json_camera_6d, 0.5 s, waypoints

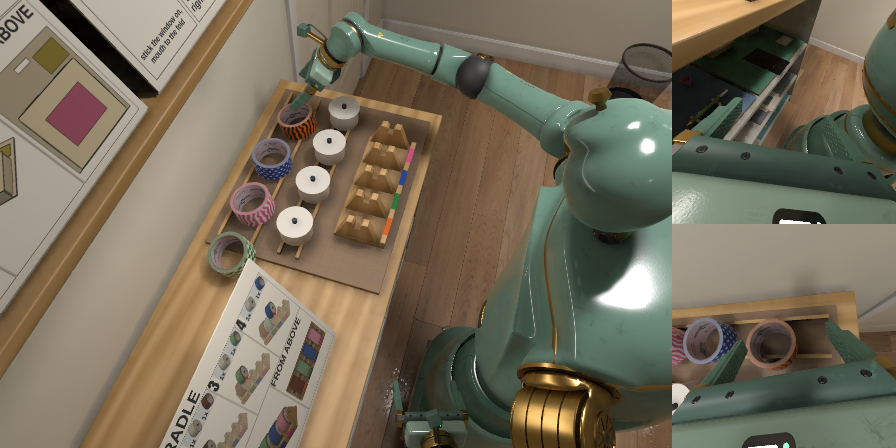R -90 -339 1187, -60 36 72, 15 -83 54, 110. L 186 343 987, -3 -52 85, 100 0 3, 110. Camera 1823, -1 -51 -86
{"right": {"position": [-0.090, -0.339, 1.187], "rotation": [-0.789, -0.431, -0.438, 0.151, -0.828, 0.541], "gripper": 0.110}, "left": {"position": [0.186, 0.343, 0.987], "rotation": [0.018, -0.855, -0.518, 0.999, 0.000, 0.035], "gripper": 0.110}}

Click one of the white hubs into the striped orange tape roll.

{"right": {"position": [-0.102, -0.312, 1.227], "rotation": [-0.785, -0.429, -0.448, 0.150, -0.832, 0.534], "gripper": 0.110}, "left": {"position": [0.185, 0.343, 0.987], "rotation": [0.018, -0.855, -0.518, 0.999, 0.000, 0.035], "gripper": 0.110}}
